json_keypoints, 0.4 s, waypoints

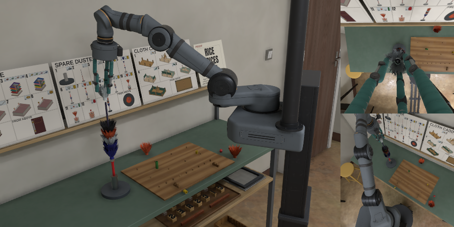R 697 145 511, 19 -4 -98, 30 -95 10, 42. Base. Camera -136 1270 888, 40 -85 -35, -91 -41 -4
{"arm": {"points": [674.8, 149.9, 629.0, 688.1, 174.7, 508.3, 706.7, 115.5, 514.3]}, "base": [0.0, 0.0, 0.000]}

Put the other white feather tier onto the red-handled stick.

{"arm": {"points": [674.5, 151.0, 621.8, 688.6, 173.7, 501.2, 706.0, 118.3, 506.9]}, "base": [0.1, -0.1, 0.000]}
